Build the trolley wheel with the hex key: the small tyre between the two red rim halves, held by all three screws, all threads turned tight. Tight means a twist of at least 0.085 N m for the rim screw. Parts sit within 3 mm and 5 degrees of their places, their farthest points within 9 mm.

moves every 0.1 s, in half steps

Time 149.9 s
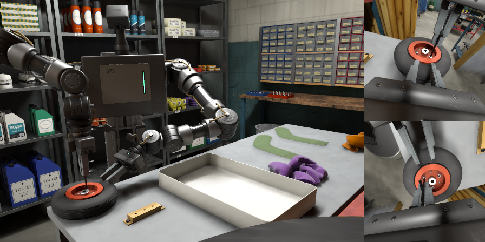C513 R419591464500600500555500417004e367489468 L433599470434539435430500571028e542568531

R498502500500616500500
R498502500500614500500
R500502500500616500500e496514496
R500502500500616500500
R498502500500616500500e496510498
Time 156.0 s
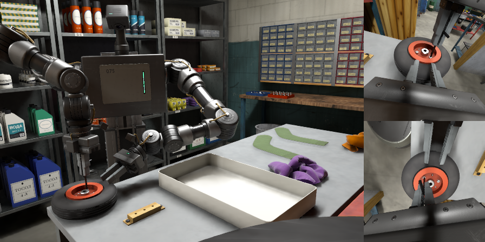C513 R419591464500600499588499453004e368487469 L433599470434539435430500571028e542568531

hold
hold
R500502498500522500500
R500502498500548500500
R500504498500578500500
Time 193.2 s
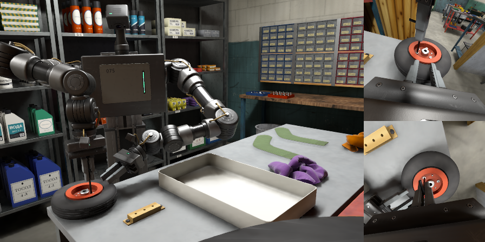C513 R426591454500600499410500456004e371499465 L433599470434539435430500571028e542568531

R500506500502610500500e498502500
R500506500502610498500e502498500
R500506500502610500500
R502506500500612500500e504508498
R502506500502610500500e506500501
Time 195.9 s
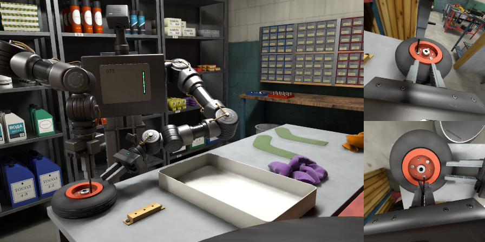C513 R427589454500600499554500584004e371498465 L433599469434539435430500571028e542568531

R498496500500430502500
R500496498500410500500e508478505
R500496498500400500500
R500496498500396500500
R500496500500396500500
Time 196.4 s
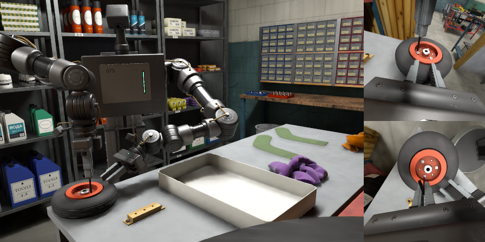C513 R426588454500600500481500598004e372493466 L433599470434539435430500571028e542568531

R500496498500396500500e507476507
R500496498500398500500
R500496498500398500500
R500496500500398500500
R500496498500396500500e511476509
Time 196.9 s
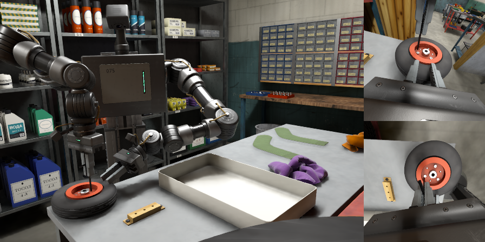C513 R426586454500600500411500546004e373488468 L433599470434539435430500571028e542568531

R500496498500398500500 L502510500
R502496500500402500500e504492502 L502506500
R500496500500418500500 L502500498
R498498500500440500500 L500494498
R502496500500464500500 L502488500500500500500
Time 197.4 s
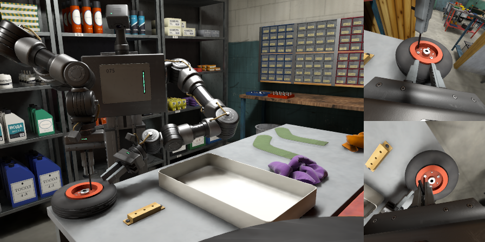C513 R427586454500600500404500471004e374485469 L433599469435540436430500571028e542567530

R509492507500484500500 L506484503498500504500
R522484517500488500500 L517476506493500507500
R537476528500484500500 L527466507487500511500
R554462542500476500500 L541450509482500518500
R567454552500470500500 L551438512477500524500
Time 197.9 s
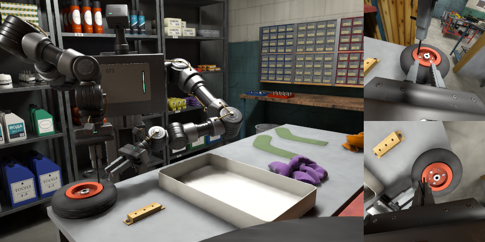C513 R433581459500600500410500456004e380481471 L438591471432530433430500571028e548568536

R574448558500464500500 L557430512475500525500
R574448558500464500500 L555432514475500525500e547506551
R565454551502470500500 L547442511479500522500
R552464540502476500500 L535454508484500516500
R533478526502484500500 L522470504489500511500
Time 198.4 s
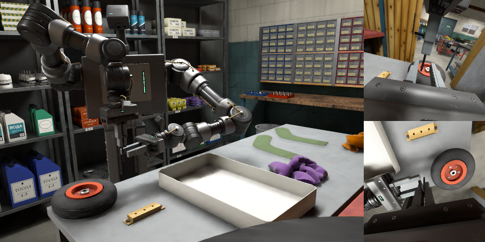C513 R451569472500600501426500433004e394473478 L451576474429504430430500571028e559569548

R519486514500490500500 L510484503
R508494505 L504496500
L500498500498500502500
L500500500
L500500500500500500500
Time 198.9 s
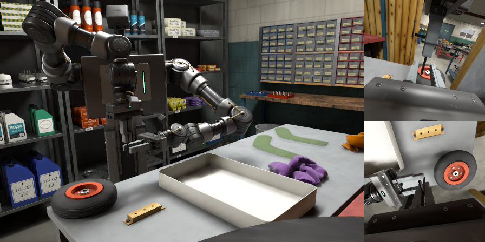C513 R453567474500600501429500429004e396472479 L453574474429499430430500571028e559570549

hold
L500500500500500500472
hold
hold
hold
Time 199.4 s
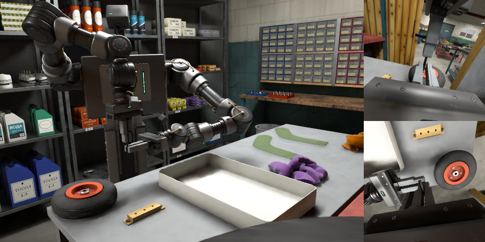C513 R453567474500600501429500430004e396472479 L453574474429500430430500571005e559570549

L498500502
hold
hold
R500500500
hold
hold
R500500500500500500532
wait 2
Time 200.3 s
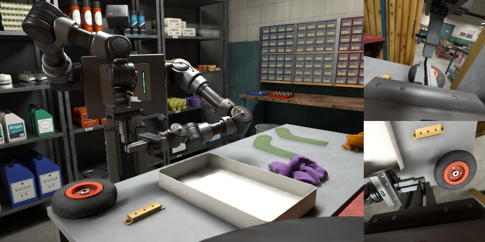C513 R453567474499600501429500429015e396472479 L453574474429500430430500571004e559570549

hold
hold
hold
R500498500
R500492500 L502502502502500498500
R500484500 L505504509507500495500
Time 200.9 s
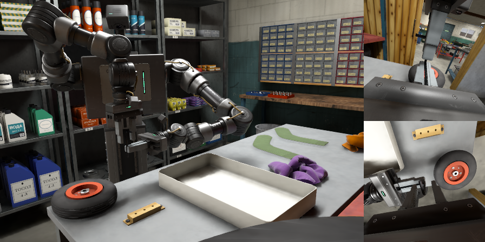C513 R453566474499600501429500429036e396472479 L453574474429500430430500571004e560570549

R500476502 L508508515513500489500
R500476502 L512512521520500484500
R498480500 L515516530524500479500
R490488497500500500534 L518516534527500477500
R481492494 L522518535529500475500
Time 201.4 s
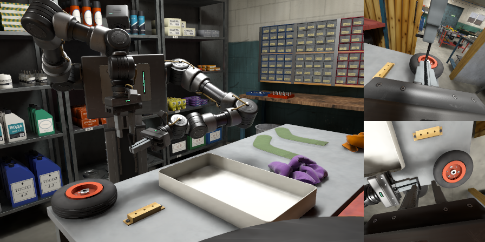C513 R452561474499600501429500430036e394469480 L456577480431522432430498571004e565560548

R463496488 L522518535531500475500
R444496482e446488494 L522518539531498475500
R430494478e434486495 L522518539531498473500
R422492477498500498500e426488496 L522518539531498473500
R428494478 L522518537529498473500
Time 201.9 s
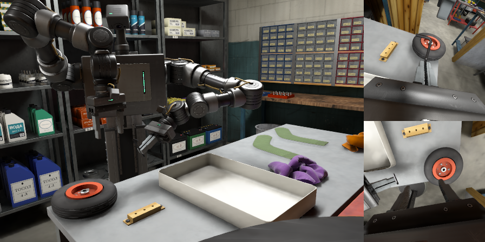C513 R439560470500600500429500429070e381466479 L462581489440553441428495569004e568537539

R442496482 L522518539531498473500
R461498488 L524518539531498473500
R479498494 L528516539531498473500e454390447
R492498497 L526516539529498473500e445398452
L526516541529496473500
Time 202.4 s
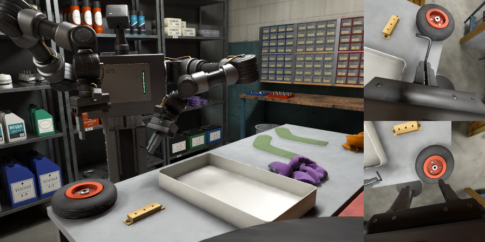C513 R429559467501600500429500429070e372466479 L468586499455578456425494566004e559511527

L526516541531496473500
L525514543531496471500
R500500500 L526514541529498471500
L525514543529498473500
L526518541529496473500
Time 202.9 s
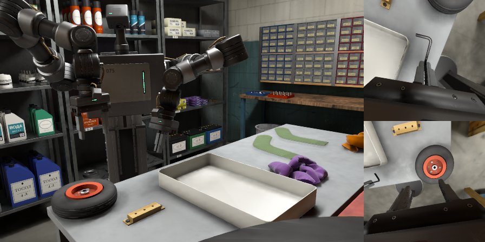C513 R429559467500600500429500429070e372466479 L475589510477595477422496562004e545496519

L526524541527496473500
L524534539525496475500
L521544532522498478500e455514473
L515552526518498484500e460528476
L510554517511498489500
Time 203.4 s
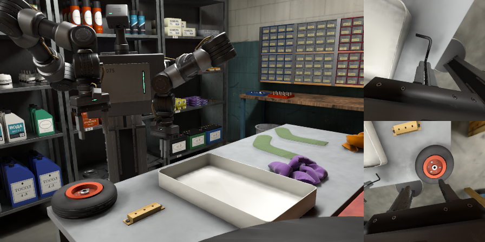C513 R429559467500600500429500430070e372466479 L481599518498600497420500560004e533496513

L505552509
L502550504502500498500
L500548500
L500542500
L500530500
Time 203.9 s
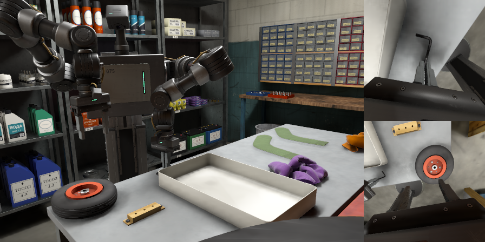C513 R429559467500600500429500430070e372466479 L481611519500600500419500559004e531508510

L500518500
L500508500
hold
hold
hold
L500502500502500498512
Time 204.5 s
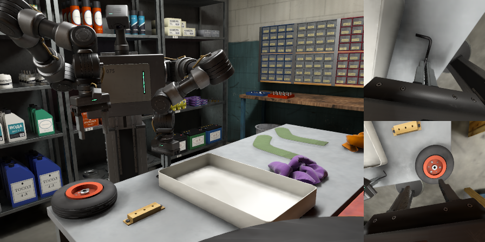C513 R429559467500600500429500430070e372466479 L481614519500600499419500559004e531510510

hold
hold
L500500502500500500500
L500498502
L500492500
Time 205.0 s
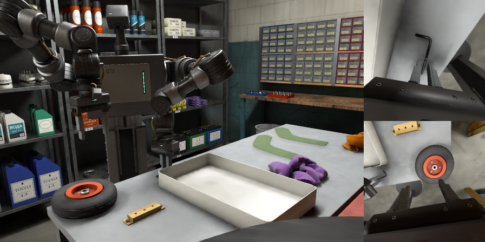C513 R429559467500600500429500430070e372466479 L481614520500600500419500559016e531510509

L500476500
L500456500
L500436500
L500420500e502420516
L500416502500500500540e504416521
